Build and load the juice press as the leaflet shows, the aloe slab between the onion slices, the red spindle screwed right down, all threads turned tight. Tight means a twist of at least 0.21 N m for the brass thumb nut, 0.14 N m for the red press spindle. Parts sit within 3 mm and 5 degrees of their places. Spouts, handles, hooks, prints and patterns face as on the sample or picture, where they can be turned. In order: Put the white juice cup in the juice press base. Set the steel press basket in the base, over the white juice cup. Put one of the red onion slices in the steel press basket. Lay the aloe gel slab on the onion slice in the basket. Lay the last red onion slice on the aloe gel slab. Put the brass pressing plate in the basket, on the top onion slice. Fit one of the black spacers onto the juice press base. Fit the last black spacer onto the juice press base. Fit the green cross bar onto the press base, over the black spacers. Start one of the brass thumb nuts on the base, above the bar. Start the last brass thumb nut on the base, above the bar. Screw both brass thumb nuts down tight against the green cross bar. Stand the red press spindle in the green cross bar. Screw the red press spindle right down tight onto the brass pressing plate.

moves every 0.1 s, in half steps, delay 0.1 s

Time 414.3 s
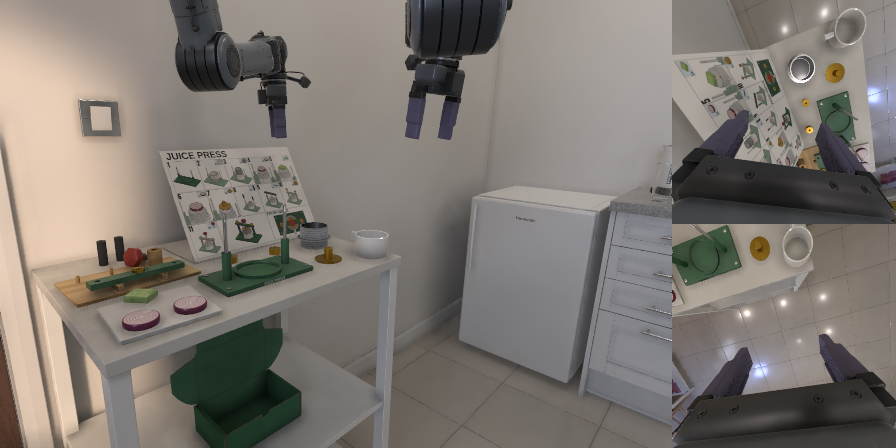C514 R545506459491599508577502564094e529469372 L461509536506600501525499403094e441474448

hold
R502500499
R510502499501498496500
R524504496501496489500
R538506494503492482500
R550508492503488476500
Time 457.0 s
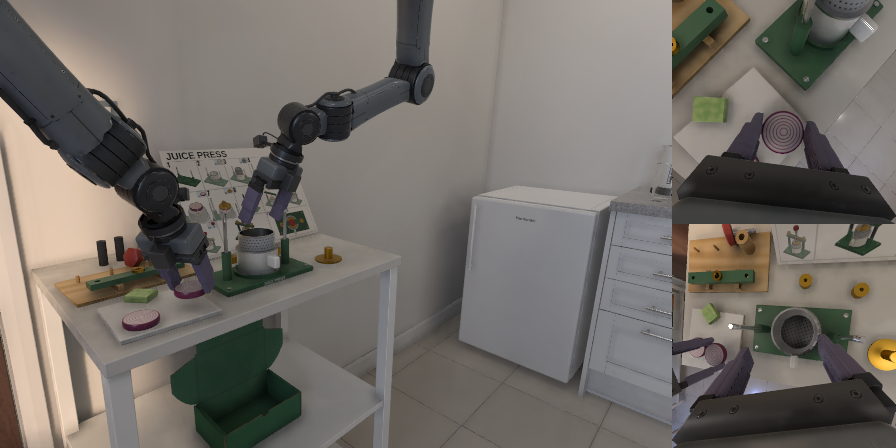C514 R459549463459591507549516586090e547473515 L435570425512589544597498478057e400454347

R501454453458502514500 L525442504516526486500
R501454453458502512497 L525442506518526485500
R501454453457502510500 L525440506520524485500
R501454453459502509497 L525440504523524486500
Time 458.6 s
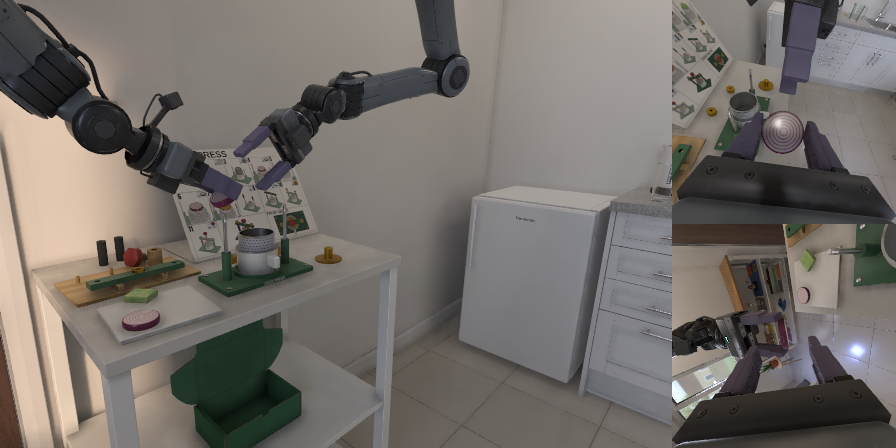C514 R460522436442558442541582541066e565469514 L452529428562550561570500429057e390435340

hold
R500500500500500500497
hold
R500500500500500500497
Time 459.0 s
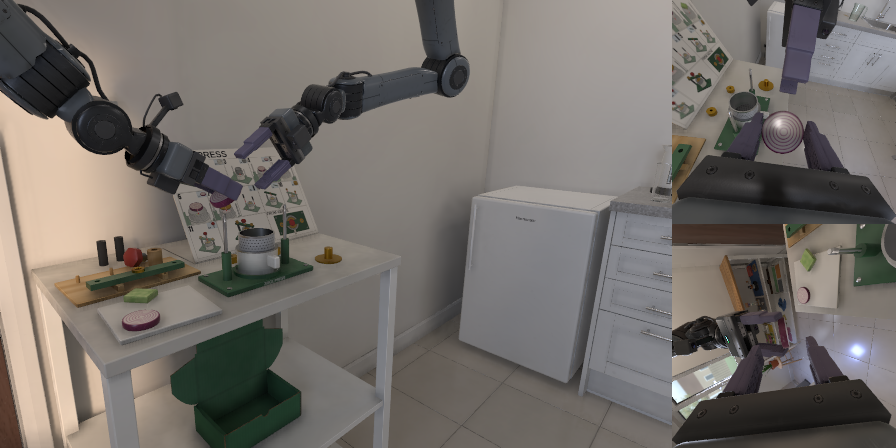C514 R460522436442558442541582540060e565469514 L452529428562550561570500429057e390435340

hold
R500500500500500500497
hold
R500500500500500500497
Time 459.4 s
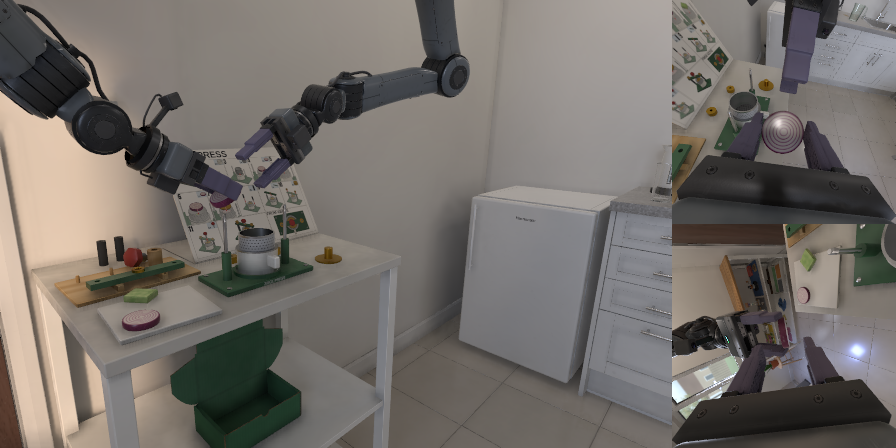C514 R460522436442558442541582540054e565469514 L452529428562550561570500429057e390435340

hold
R500500500500500500497
hold
R497502499500500500497
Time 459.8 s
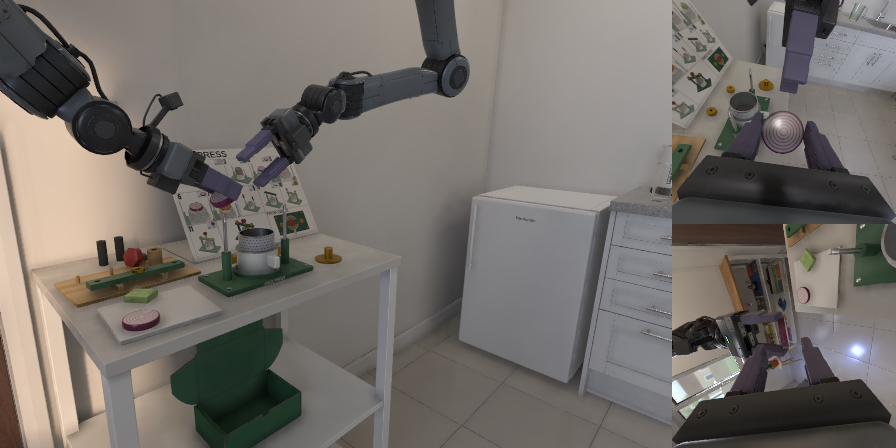C514 R460522436442558442541582540048e565469514 L452529428562550561570500429057e390435340

R492506494
R488510489501502502497
R484514484
R483518480500500500497
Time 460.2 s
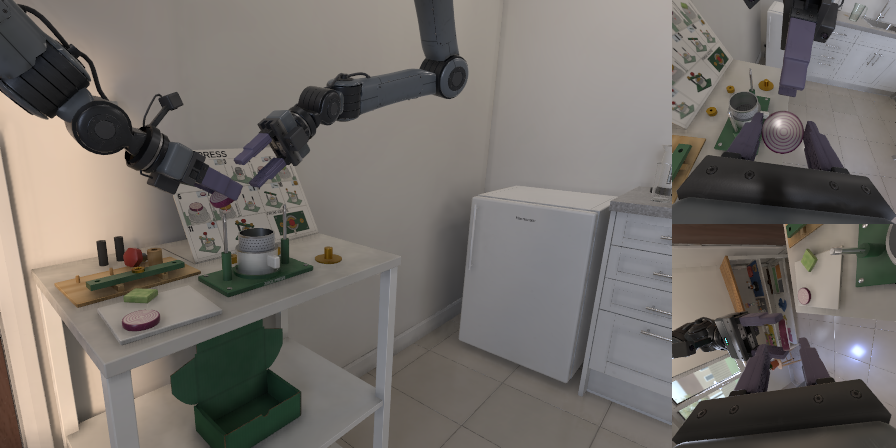C514 R458523435442557443541582540042e564470513 L452529428562550561570500429057e390435340

R480516484
R483514487500500500497
R488512489
R491508491500500500497
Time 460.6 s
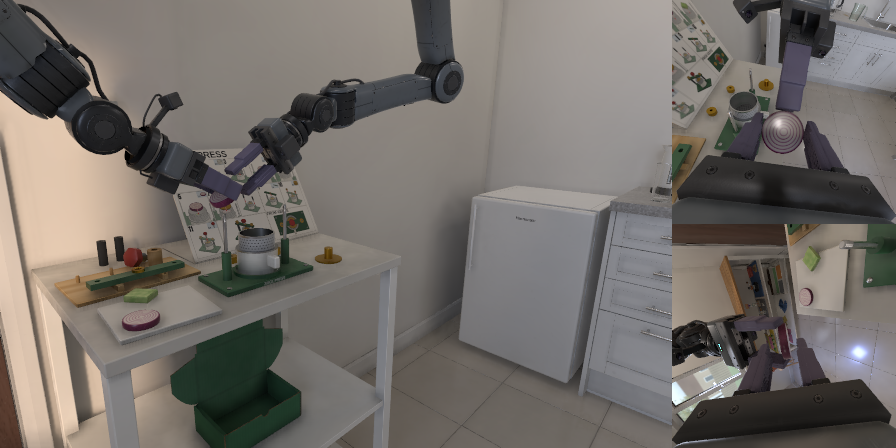C514 R454526431442557443541582540036e560473509 L452529428562550561570500429057e390435340

hold
R500502500500500500497
hold
R500500500500500500497
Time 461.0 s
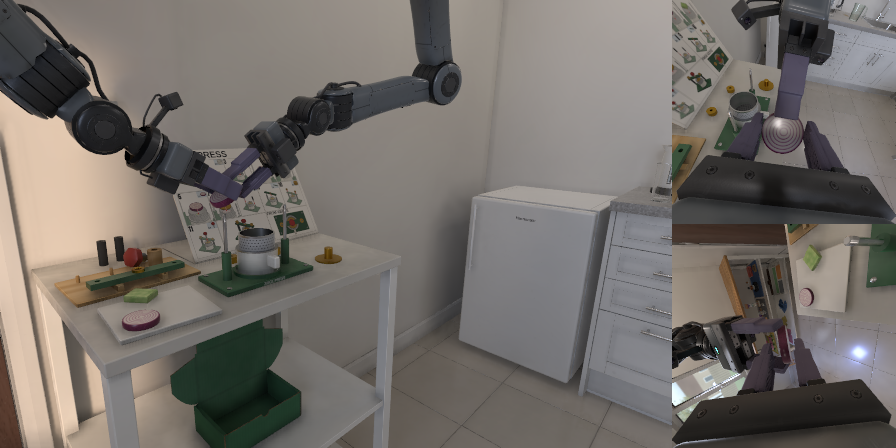C514 R453528430442557443541582540030e559474508 L452529428562550561570500429057e390435340

hold
R500500500500500500497
hold
R500500500500500500497
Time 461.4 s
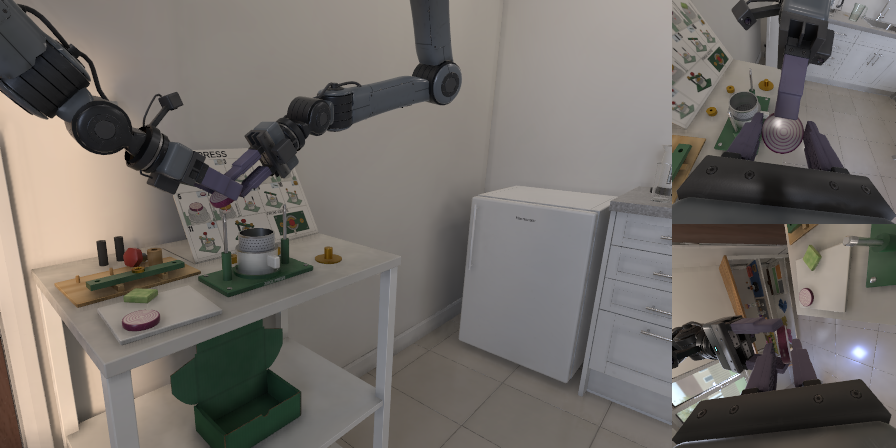C514 R453528430442557443541582540024e559474508 L452529428562550561570500429057e390435340

hold
R500500500500500500497
hold
R500500500500500500497
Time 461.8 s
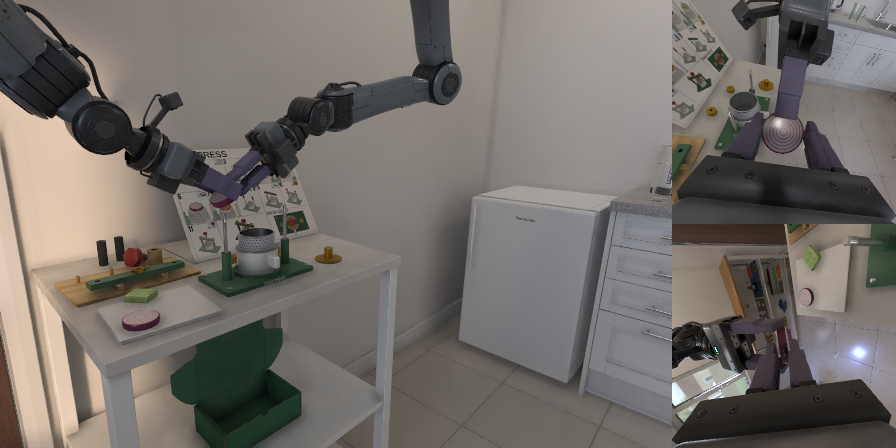C514 R453528430442557443541582540018e559474508 L452529428562550561570500429057e390435340

hold
R500500500500500500497
hold
R500500500500500500497
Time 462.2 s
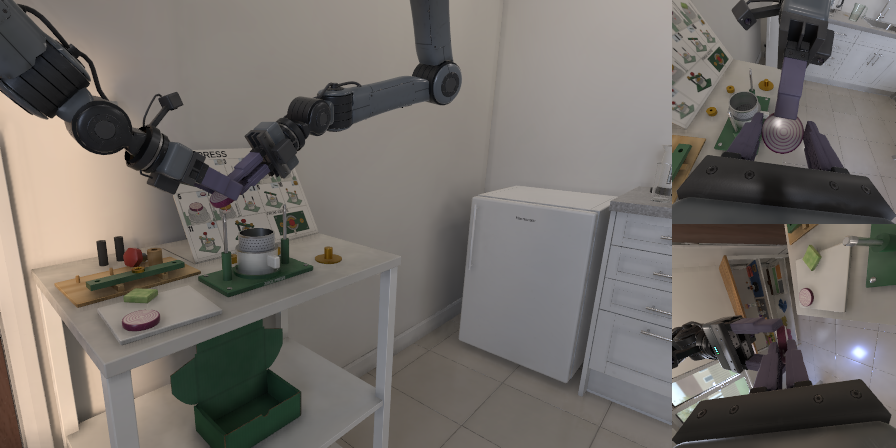C514 R453528430442557443541582540012e559474508 L452529428562550561570500429057e390435340

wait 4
L500500500500500500517
hold
hold
hold
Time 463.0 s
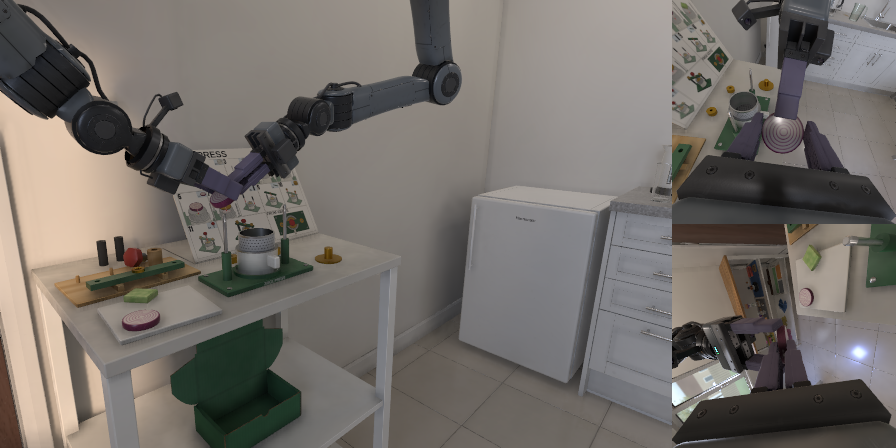C514 R453528430442557443541582540011e559474508 L452529428562550561570500429057e390435340

hold
hold
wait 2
R506492506 L491494492
R514486516500502500500 L482490485496498499500
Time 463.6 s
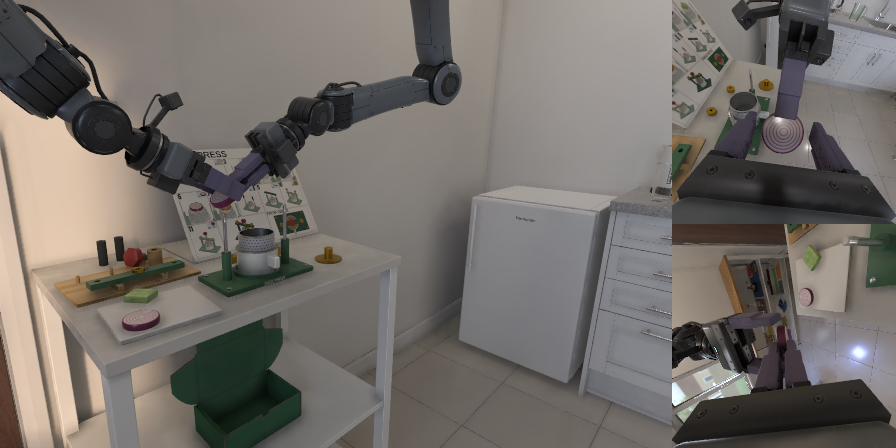C514 R453528430442557443541582540011e559474508 L452529428562550561570500429074e390435340

R516492528502510493500 L474500485482488497500
R512504536503516484500 L470516493470478497497
R508514537504520480500 L470528499463472496500
R504518537504524480500 L472534505459468497500
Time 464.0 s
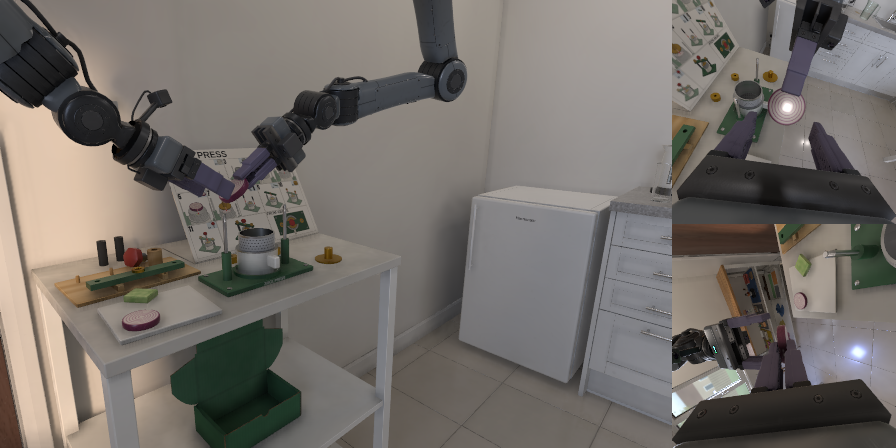C514 R456526436441561447548579538011e563472510 L447529426557557560576491436074e389431338

R502522537504526480500 L475538506459464497500
R500522538504526482500 L472538505461462498500
R499522536505526484500 L472538505462460500497
R501520535505528484500 L472536505464458499500
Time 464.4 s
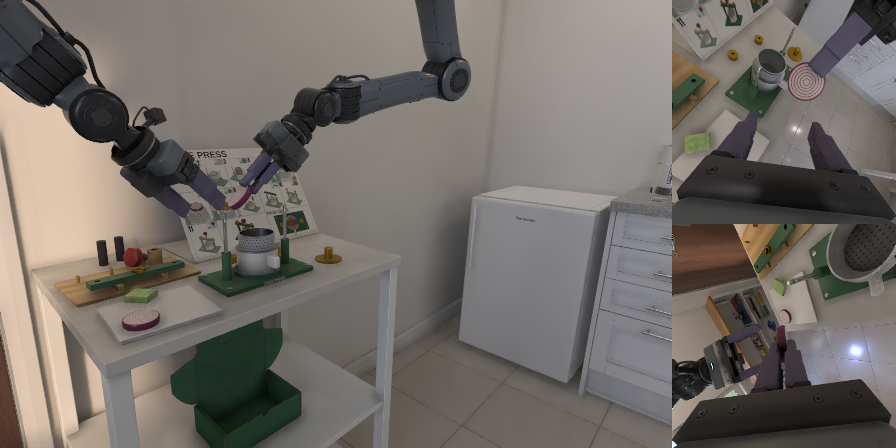C514 R457531444443571460565569530011e565472509 L440537427544572553589473464071e389434339

R502520537507530483500 L474536504466456501497
R500520538506530485500 L472536505469456502500
R502520537506530487500 L472534505472454503497
R501520540507530489500 L472534505474452504500
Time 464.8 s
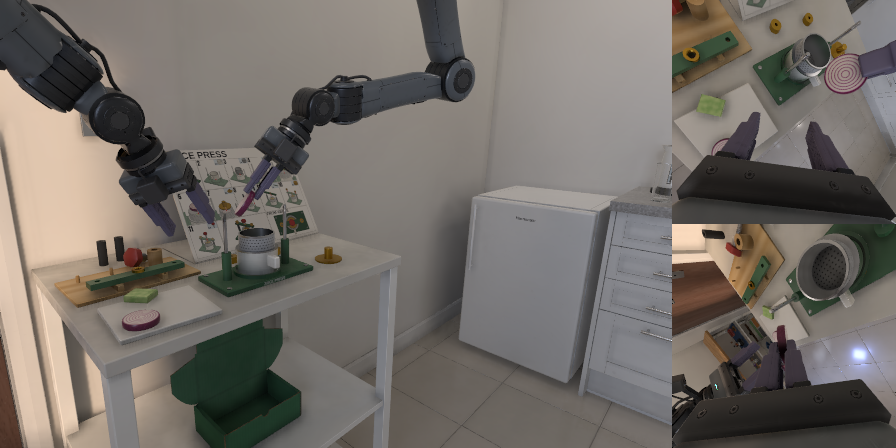C514 R457535452445580475579560517011e566473505 L434545428527585545595468502065e391439342

R501520535508530491500 L472536503475452506497
R501520535508530491500 L470534506477452508500
R502520537506530492500 L472532505482450508497
R501518540506532494500 L472534503484450509500
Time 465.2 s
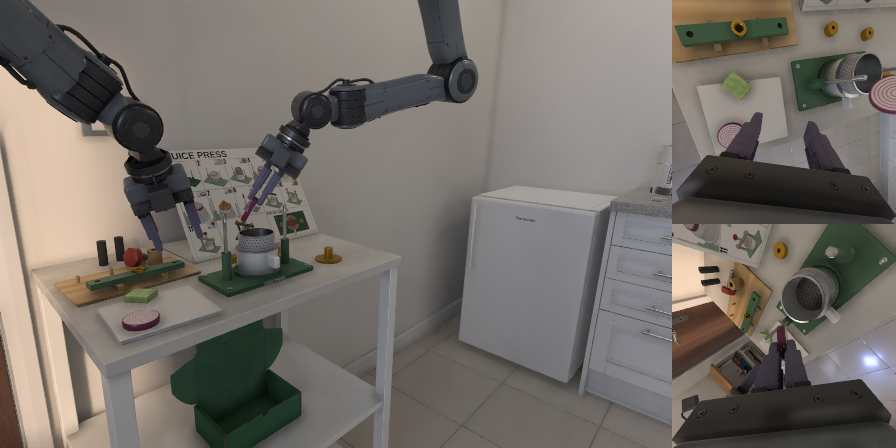C514 R457540460447585492585553501011e566474502 L428553429509593534588476542059e394446345

R501516535507530496500 L472534505485450511497
R502514531508526497500 L470532506488448515500
R501512523506518498500 L472532505491448516497
R500506513504510499500 L473532503492450515500
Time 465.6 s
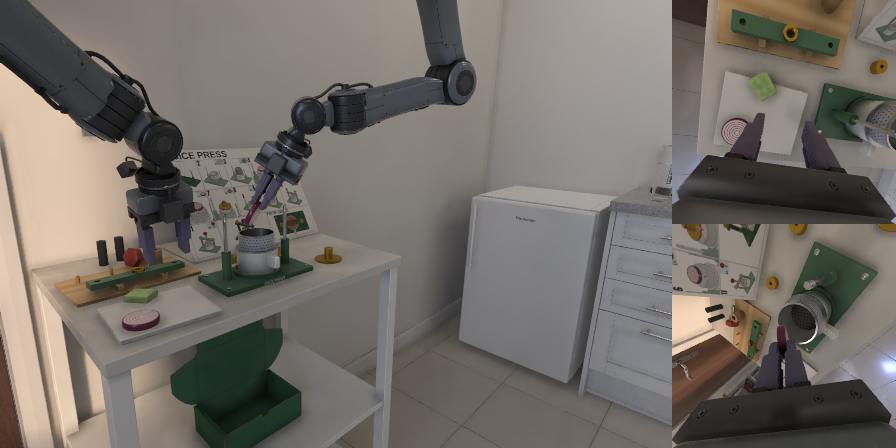C514 R458544468451587508585550484011e564476499 L422560430489597524566489574053e399455349

R501502508502506499500 L472530505495450516497
L472530505497450518500
R500500500 L473528503500452519500
L476524504502458518500
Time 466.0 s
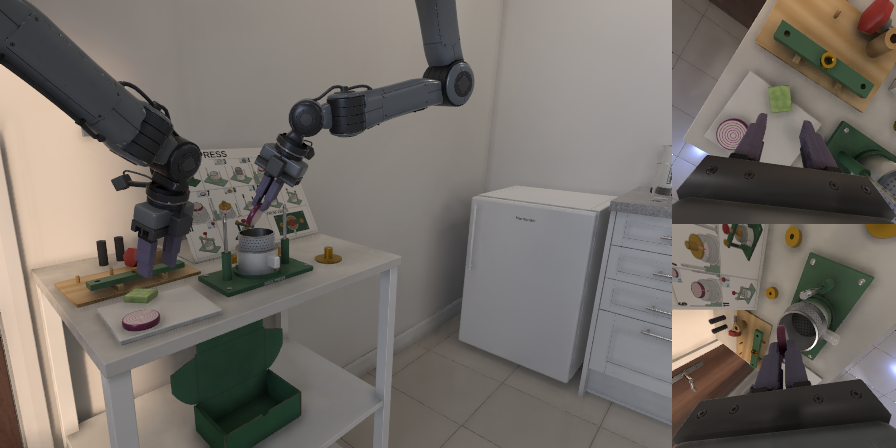C514 R458544470452587511584550480011e563476498 L416567431471595512533499594047e406463354

L482516504503470514500
L488510502501482510500
L494506500500492506500
L498502501
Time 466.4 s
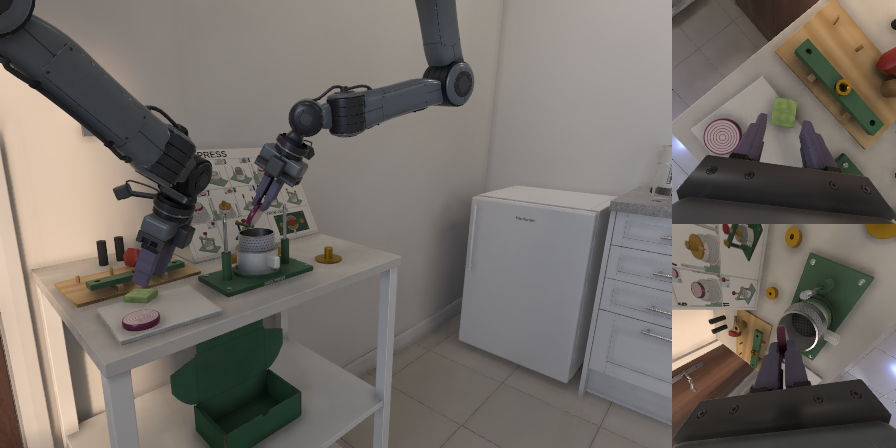C514 R458544470452587511584550480011e563476498 L412571431459591504510500600047e408468361

L500500500500500500500
hold
L500500500
hold
R500502500
R494510502
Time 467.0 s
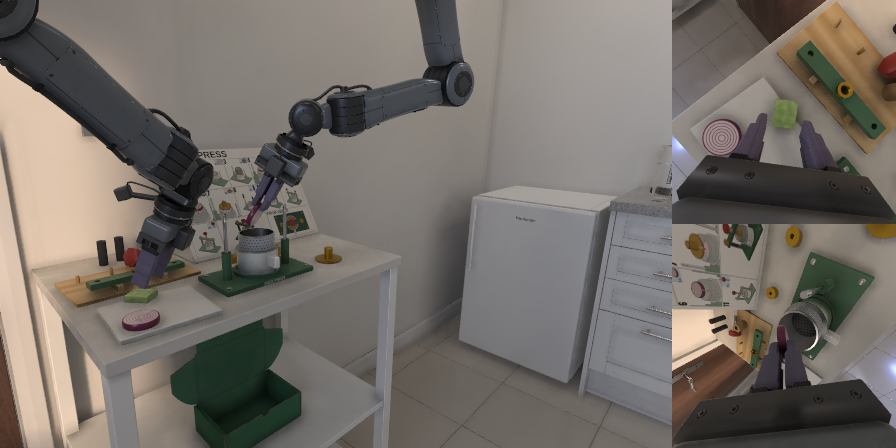C514 R458544470452587511584550480011e563476498 L411572431458591504509500600047e409469362

R489518504
R489530504
R492540503
R498544501
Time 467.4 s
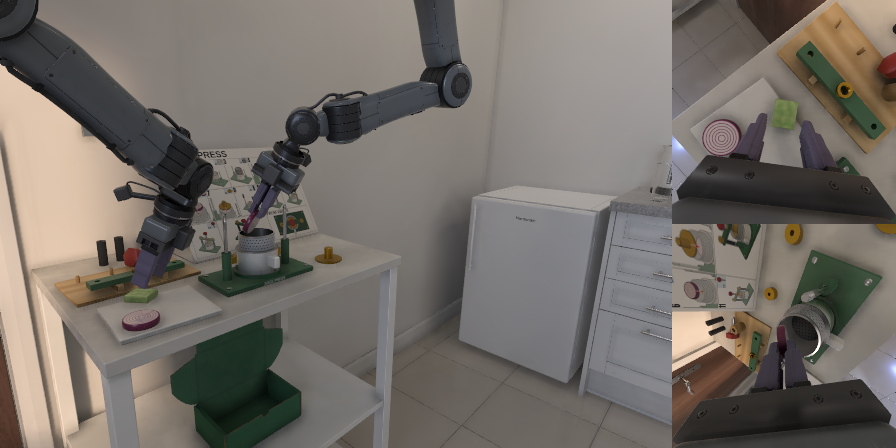C514 R456550471452587511584550480011e562477497 L411572431458591504509500600047e409469362

R500544500
R500540500
R500534500
R500524500
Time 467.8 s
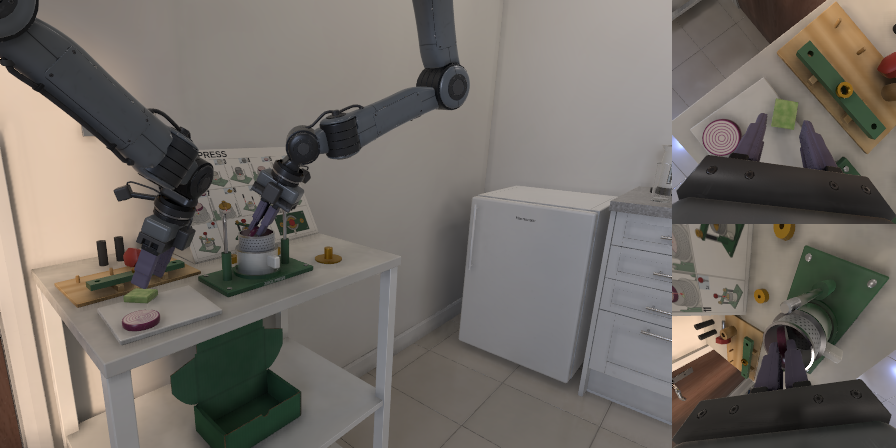C514 R455559471452587511584550480011e560478495 L411572431458591504509500600047e409469362

R500516500
R500508500
hold
hold
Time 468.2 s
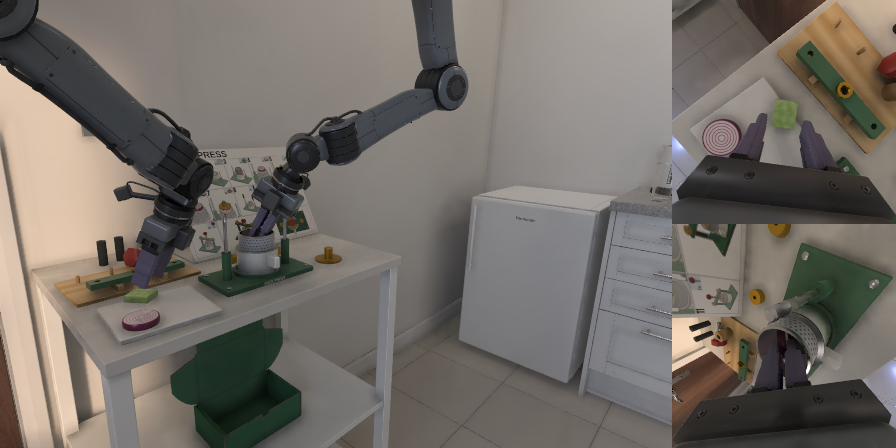C514 R455562471451587511584550480011e559479494 L411572431458591504509500600047e409469362

R500502500500500500506
hold
hold
hold
hold
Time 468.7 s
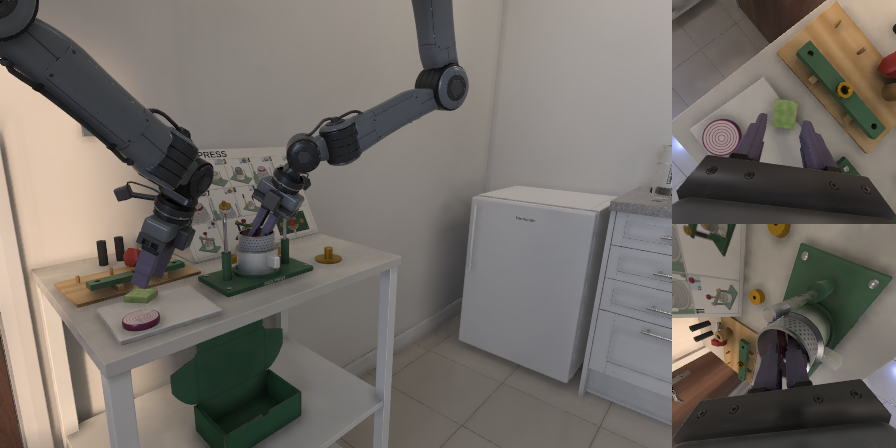C514 R456562471451587511584550480017e559479494 L411572431458591504509500600047e409469362

hold
R500496500
R504492499
R508488499
R510484499
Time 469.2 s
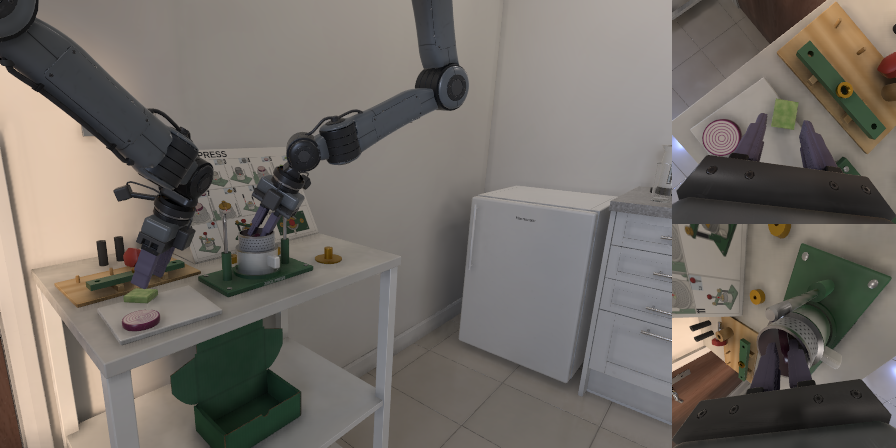C514 R456561470451587511584550480017e559479494 L411572431458591504509500600047e409469362

R508480497
R506480498
R502472499
R502458499
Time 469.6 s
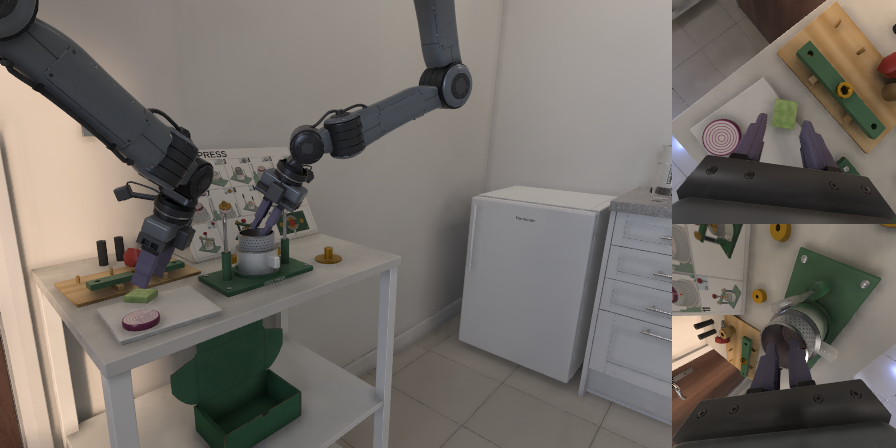C514 R457557470451587511584550480017e561478495 L411572431458591504509500600047e409469362

R502448499e513494502
R502446499e511496503
R502454499
R500468500
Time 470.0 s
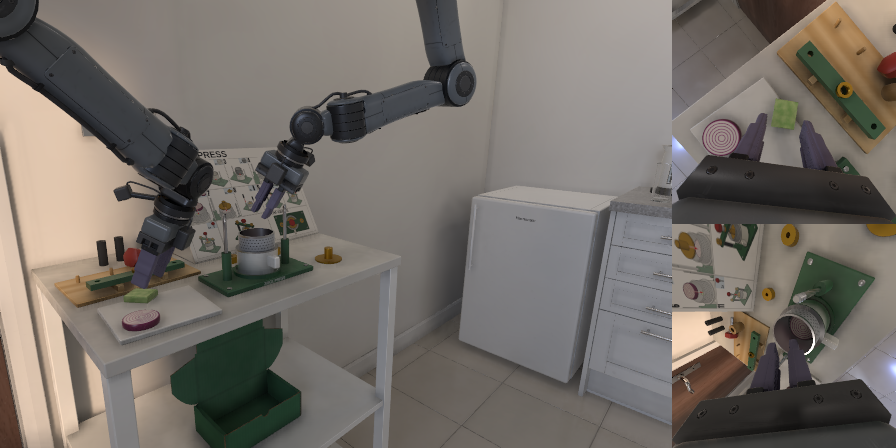C514 R458547470451587511584550480017e564477496 L411572431458591504509500600047e409469362

R500482500
R500492500
hold
hold
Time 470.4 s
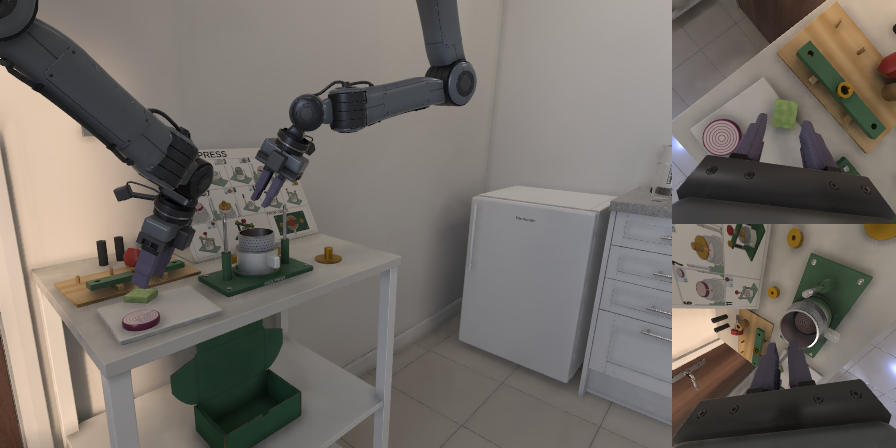C514 R458542470451587511584550480017e564476498 L411572431458591504509500600047e409469362

L496508501
L492520503
R500500500 L490528501
L488530502
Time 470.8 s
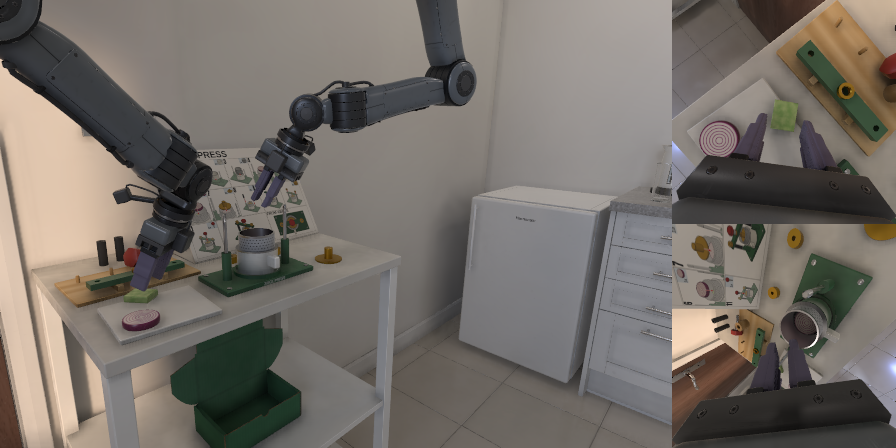C514 R458542470451587511584550480017e564476498 L411574432458591504509500600047e409469362

L490524501
L492518501
hold
hold
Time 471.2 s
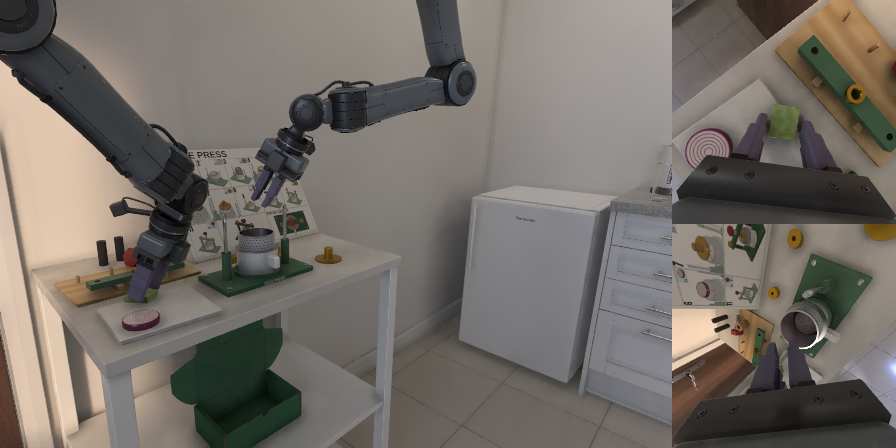C514 R458542470451587511584550480017e564476498 L408579432458591504509500600047e411471364

L500500500
L500500500500500500497
L500500500
hold
hold
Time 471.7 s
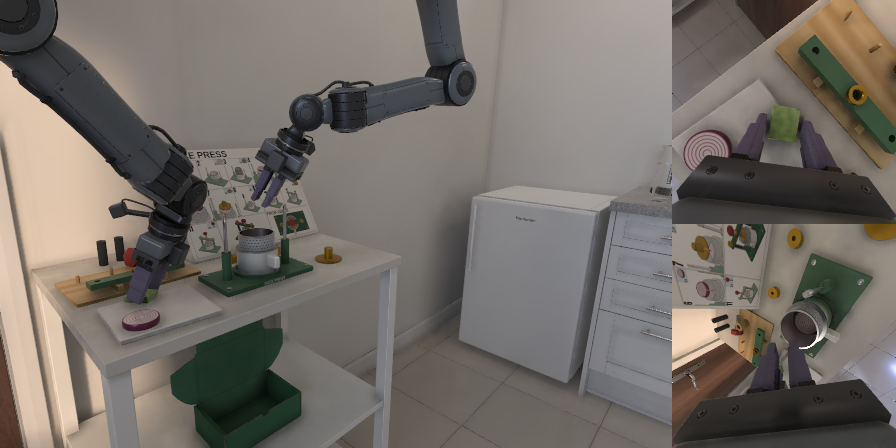C514 R458542470451587511584550480017e564476498 L408579432458591504509500600044e411471364

L500500500500500500497
hold
L500500500500500500497
hold
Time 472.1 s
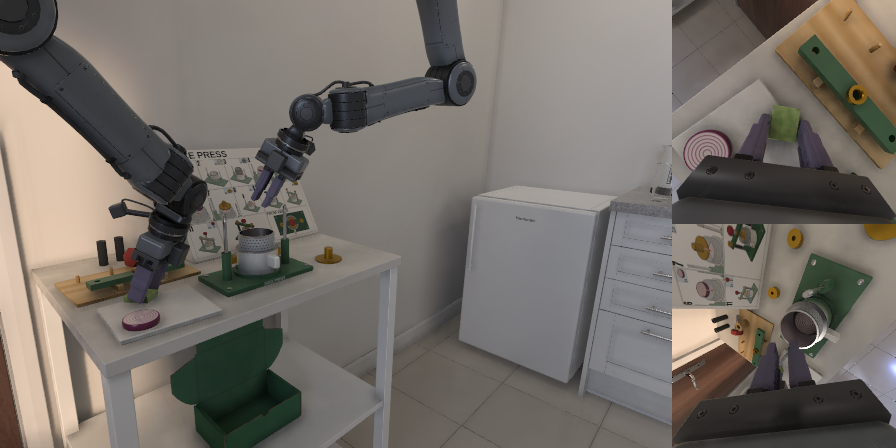C514 R458542470451587511584550480017e564476498 L408579432458591504509500600038e411471364

L500500500500500500497
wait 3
R506498504502496499500 L500486500
R513498508506490498500 L503472501
R522496516511480496500 L519456506503494497500
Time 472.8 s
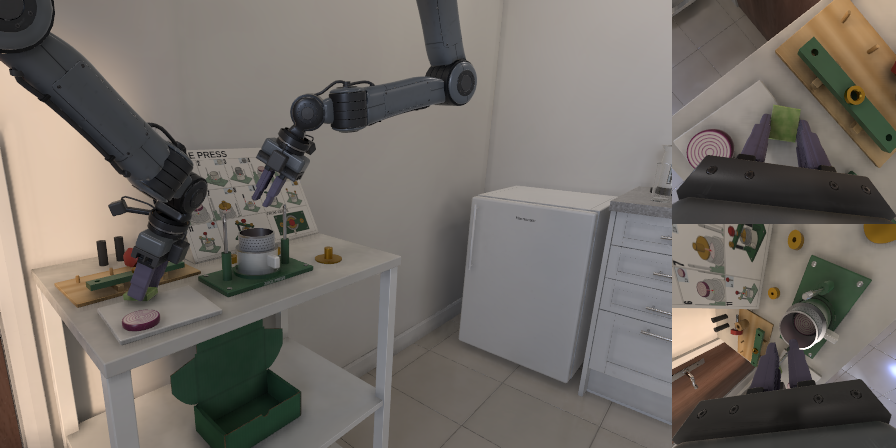C514 R459542471451587511585550483017e565476498 L408577432458591504509500600037e411471364

R532492521515472495500 L540446512504488494500
R541492528519464494500 L563446519507482489500
R546492531521460493500 L580448524508476487500
R548490530521460493500 L587450528508472485500
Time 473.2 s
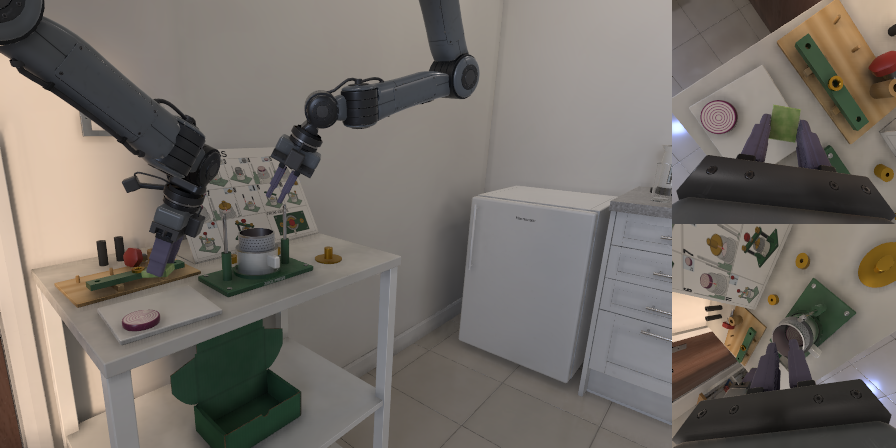C514 R466540476452587511588547509017e569471506 L419566435463593504498495600037e411469361

R547490533521460493500 L592452528508472485500
R546490531518458492500 L589452527508474485500
R544490532518458492500 L587452528508474485500
R546492531521460493500 L589452527506472485500
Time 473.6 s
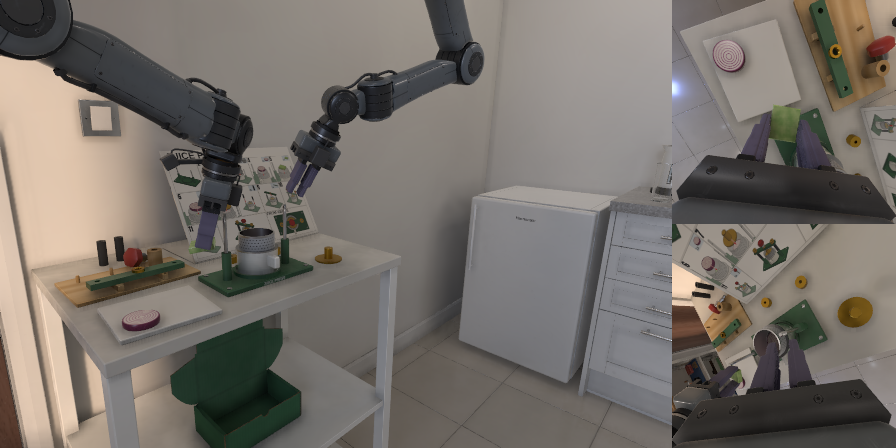C514 R477538483454588510582538543017e575462518 L438555441474596503477491597037e416473363

R548492530519460494500 L587452528504472486500
R546490531519458494500 L579458535503470484500
R547490533519458494500 L568466547503468482500
R546490529519460494500 L542488562503468482500
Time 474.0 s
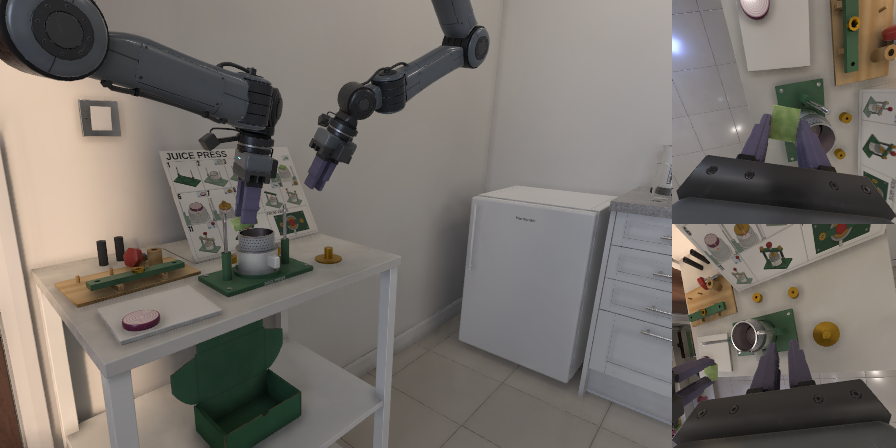C514 R487536490455589509566525571017e580451527 L456545448485599502455492589037e421477370

R546492531519460494500 L512510574503468484500
R546492531519458494500 L488524578501472485500
R546490531519458494500 L476528573500476487500
R541490528517462494500 L479524551499482492500
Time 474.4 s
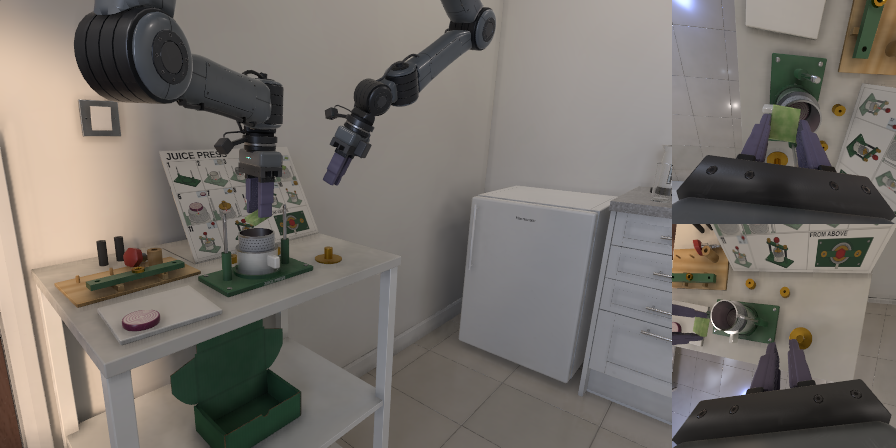C514 R497534496457590508540511591017e586439532 L458548464497600500435498576037e441483376

R535492524513468496500 L485516530501490496500
R527496516509476497500 L492508513
R516498509506486498500 L497502505500498500500
R506500504502494499500
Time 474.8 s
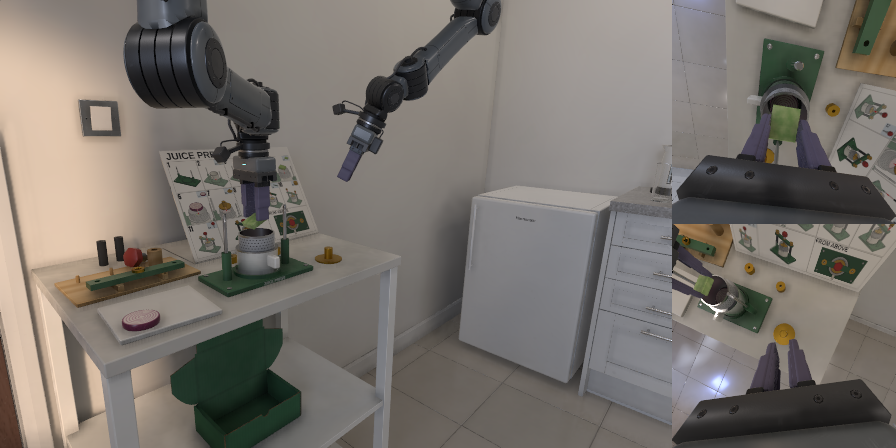C514 R505532501458591508520501598017e589429535 L456551470501600500430500571037e451484382

hold
L500500500
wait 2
L500508500
L501516502501500502500
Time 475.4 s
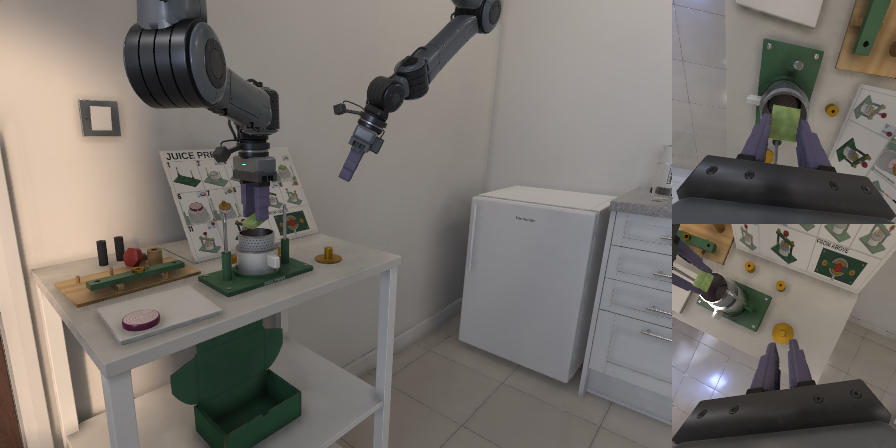C514 R505532501458591507518500598017e589428535 L456551470500600500429500571037e451484383

L503520501
L500520500
L500520500
L500520500
